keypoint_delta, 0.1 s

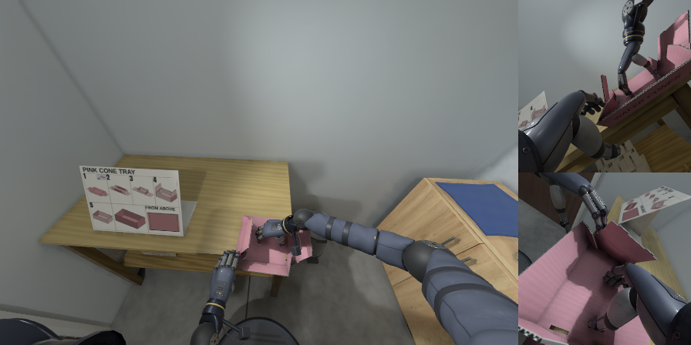R 48 724 322, -1 100 1, -98 -1 19, 76, tips 16 1 125, 21 92 126, 4 91 125, -12 92 122, -28 94 107. L -92 713 221, 12 74 66, -13 67 -73, 78, tips 15 -1 124, 20 -97 125, 4 -92 125, -12 -94 122, -28 -95 107. Base. Camera 1541, 0 70 72, 100 0 0

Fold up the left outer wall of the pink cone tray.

R501510499497500499505502496t496504500i500500500m501508501r500500500l500500500 L462502498500497503500504497t499501500i503502500m500499500r500500500 B500500500
